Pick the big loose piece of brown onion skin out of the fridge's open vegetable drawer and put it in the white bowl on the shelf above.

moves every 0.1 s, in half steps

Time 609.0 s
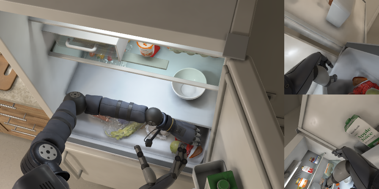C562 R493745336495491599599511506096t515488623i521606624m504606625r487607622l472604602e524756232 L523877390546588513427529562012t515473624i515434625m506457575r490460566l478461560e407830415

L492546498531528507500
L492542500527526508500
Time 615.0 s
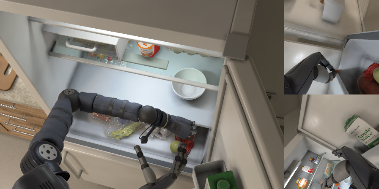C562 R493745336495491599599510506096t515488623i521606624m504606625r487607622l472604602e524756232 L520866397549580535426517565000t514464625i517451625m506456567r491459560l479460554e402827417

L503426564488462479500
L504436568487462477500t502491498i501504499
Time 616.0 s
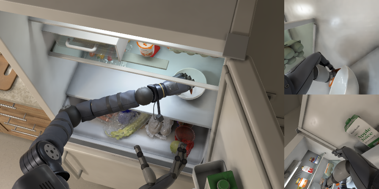C562 R493745336495491599599511506096t515488623i521606624m504606625r487607622l472604602e524756232 L523850443553569550420560501000t514461624i517450625m506456565r490458558l478459552e400842407

L507550534490494520500
L506544520489498524500t501494499i500507498
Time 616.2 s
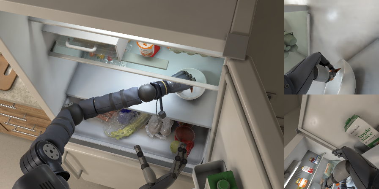C562 R493745336495491599599511506096t515488623i521606624m504606625r487607622l472604602e524756232 L524857447546575548416554497000t514461624i517450625m506456565r490458558l478459552e403840409

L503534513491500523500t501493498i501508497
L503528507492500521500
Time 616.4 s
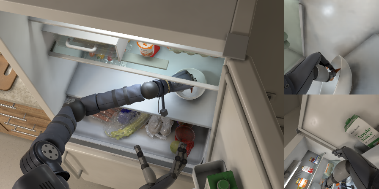C562 R493745336495491599599511506096t515488623i521606624m504606625r487607622l472604602e524756232 L524861448539580545412546495000t514462625i517450625m506456565r490458558l478459552e405836411

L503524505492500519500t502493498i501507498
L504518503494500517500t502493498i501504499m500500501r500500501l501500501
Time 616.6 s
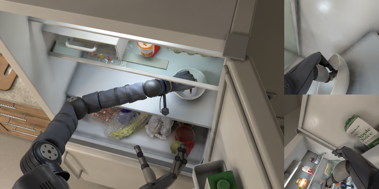C562 R493745336495491599599510506096t515488623i521606624m504606625r487607622l472604602e524756232 L524864449533584543408540494000t514463625i517451625m506456565r490458558l478459552e408834412

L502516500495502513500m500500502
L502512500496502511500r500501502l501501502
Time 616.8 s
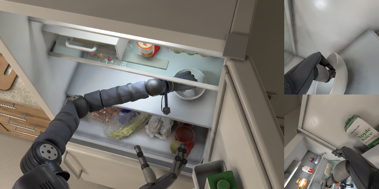C562 R493745336495491599599511506096t515488623i521606624m504606625r487607622l472604602e524756232 L524866449529587541406534494000t514462625i517451625m506456566r490458558l478459553e409833412

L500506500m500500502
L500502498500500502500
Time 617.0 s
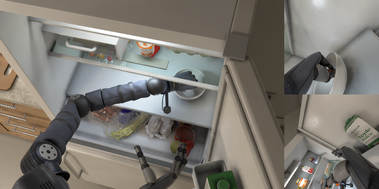C562 R493745336495491599599511506096t515488623i521606624m504606625r487607622l472604602e524756232 L524866449527588540405532493000t514462625i518451625m506456567r490459560l479460554e411832413

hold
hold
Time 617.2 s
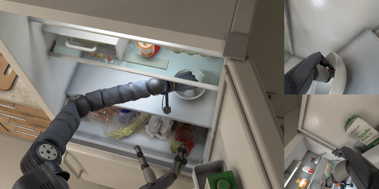C562 R493745336495491599599510506096t515488623i521606624m504606625r487607622l472604602e524756232 L524867449526588540405531493000t514462625i518451625m506456567r490459560l479460554e411832413

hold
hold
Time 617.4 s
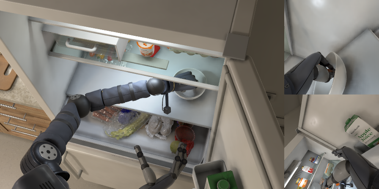C562 R493745336495491599599510506096t515488623i521606624m504606625r487607622l472604602e524756232 L524867449526588540405531493000t514462625i518451625m506456567r490459560l479460554e411832413

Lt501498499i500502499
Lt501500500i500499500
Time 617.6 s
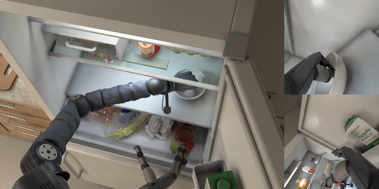C562 R493745336495491599599511506096t515488623i521606624m504606625r487607622l472604602e524756232 L524867449526588540405531493000t514462625i518451625m506456567r490459560l479460554e411832413

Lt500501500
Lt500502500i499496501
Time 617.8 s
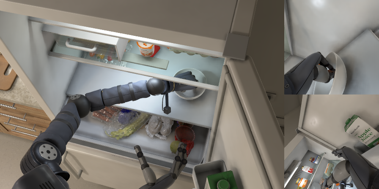C562 R493745336495491599599510506096t515488623i521606624m504606625r487607622l472604602e524756232 L524866449526588540405532493000t513463625i518452625m506456567r490459560l479460554e411832413

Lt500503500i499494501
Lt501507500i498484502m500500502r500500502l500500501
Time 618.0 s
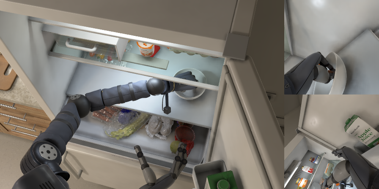C562 R493745336495491599599511506096t515488623i521606624m504606625r487607622l472604602e524756232 L524867449526588540405532493000t513465625i517451625m506456567r490459560l479460554e411832413

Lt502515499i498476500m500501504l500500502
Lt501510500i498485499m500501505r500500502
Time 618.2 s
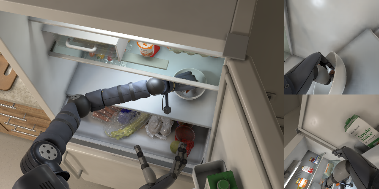C562 R493745336495491599599511506096t515488623i521606624m504606625r487607622l472604602e524756232 L524867449526588540405531493009t514471625i516438626m506456570r490459561l478460555e411832413

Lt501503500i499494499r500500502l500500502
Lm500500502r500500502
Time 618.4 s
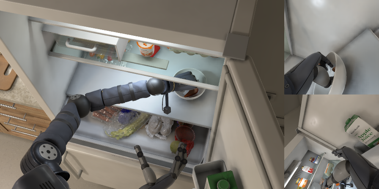C562 R493745336495491599599511506096t515488623i521606624m504606625r487607622l472604602e524756232 L524867449526588540405531493017t515477625i515431625m506457572r490459562l478460557e411832413

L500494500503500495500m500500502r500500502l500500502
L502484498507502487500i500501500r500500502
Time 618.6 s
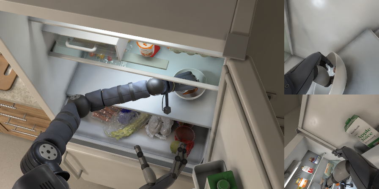C562 R493745336495491599599511506096t515488623i521606624m504606625r487607622l472604602e524756232 L524866449528587541406533494015t515475625i515432626m506457573r490459564l478460558e410832413

L502472492509504477500t500499500
L499460485513504468500m500499500r500501501
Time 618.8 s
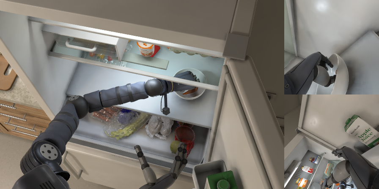C562 R493745336495491599599511506096t515488623i521606624m504606625r487607622l472604602e524756232 L525863448535583543409541496015t515474625i515432626m506457574r490459565l478460558e408834412

L487452473513502466500r500501501l501501501
L470442457511498466500
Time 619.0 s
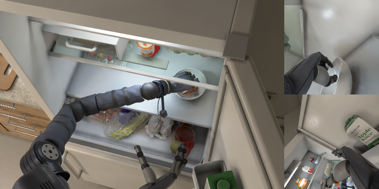C562 R493745336495491599599510506096t515488623i521606624m504606625r487607622l472604602e524756232 L525859447544577546413550499014t515474625i515432626m506457574r490459565l478460559e403838410

L450442447508496471500
L435450441504494482500
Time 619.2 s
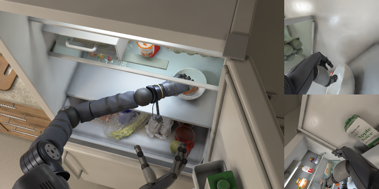C562 R493745336495491599599511506096t515488623i521606624m504606625r487607622l472604602e524756231 L519851440554568550421562500014t515474625i515432626m506456574r490460566l479461559e396844405

L427460440498492491500
L421472438494494499500
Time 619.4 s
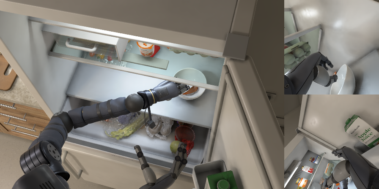C562 R493745336495491599599510506096t515488623i521606624m504606625r487607622l472604602e524756231 L511846433555566551424565498014t515474625i515432626m506456574r490460566l479461559e389848401

L419482440493496503500
L416486442493498503500
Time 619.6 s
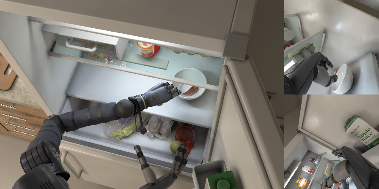C562 R493745336495491599599510506096t515488623i521606624m504606625r487607622l472604602e524756231 L502844427554568550424564495014t515474625i515432626m506456574r490460566l479461559e381849399

L416492443493502503500
L419496448495504505500
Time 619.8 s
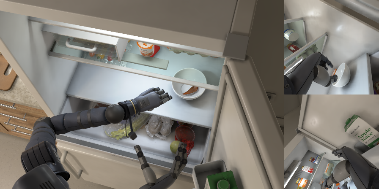C562 R493745336495491599599510506096t515488623i521606624m504606625r487607622l472604602e524756231 L493843420554569548423564494014t515474625i515432626m506456574r490460566l479461559e371847397

L426500454495504505500e420470489
L433502459495504503500
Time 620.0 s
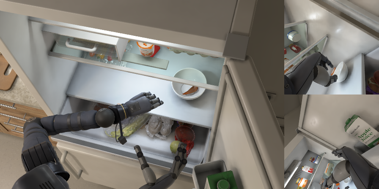C562 R493745336495491599599510506096t515488623i521606624m504606625r487607622l472604602e524757231 L485842415554571546422563494014t515474625i515432626m506456574r490460566l479461559e363844395

L453504472497504504500
L481502486
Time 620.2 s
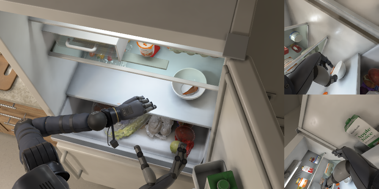C562 R493745336495491599599510506096t515488623i521606624m504606625r487607622l472604602e524757231 L479843412554571545422562495014t515474625i515432626m506456574r490460566l479461559e356842393

L496502497
hold
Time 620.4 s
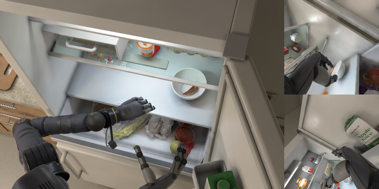C562 R493745336495491599599510506096t515488623i521606624m504606625r487607622l472604602e524756231 L479843411554572545421562495014t515474625i515432626m506456574r490460566l479461559e356842393

hold
hold
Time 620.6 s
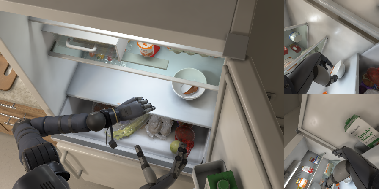C562 R493745336495491599599511506096t515488623i521606624m504606625r487607622l472604602e524756231 L479843411553572544421561495014t515474625i515432626m506456574r490460566l479461559e356841393

hold
hold
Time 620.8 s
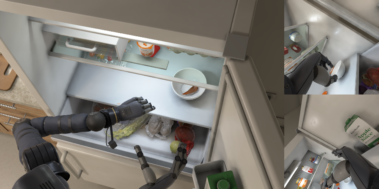C562 R493745336495491599599510506096t515488623i521606624m504606625r487607622l472604602e524756232 L479843411553572544421561495014t515474625i515432626m506456574r490460566l479461559e356841393

hold
hold
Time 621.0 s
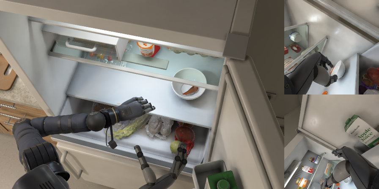C562 R493745336495491599599510506096t515488623i521606624m504606625r487607622l472604602e524756232 L479843411553572544421561495014t515474625i515432626m506456574r490460566l479461559e356841393

hold
hold
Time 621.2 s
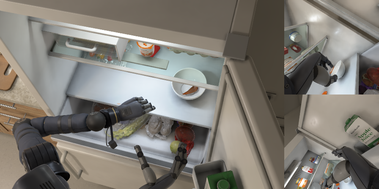C562 R493745336495491599599511506096t515488623i521606624m504606625r487607622l472604602e524756232 L479843411553572544421561495014t515474625i515432626m506456574r490460566l479461559e356841393

hold
hold
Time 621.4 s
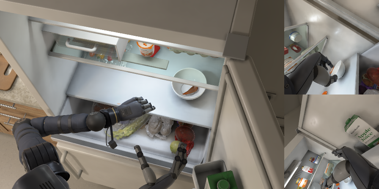C562 R493745336495491599599510506096t515488623i521606624m504606625r487607622l472604602e524756232 L479843411553572544421561495014t515474625i515432626m506456574r490460566l479461559e356841393

done
